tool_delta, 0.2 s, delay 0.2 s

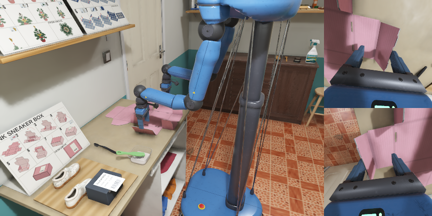R 9 723 1566, -4 100 -9, -36 -10 -93, 74. L -134 722 1205, 3 100 8, -36 8 -93, 75. Base. Camera 807, -1 46 89, 100 3 0

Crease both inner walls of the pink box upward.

R499531487481500500490 L499468487521500500489 B500500500
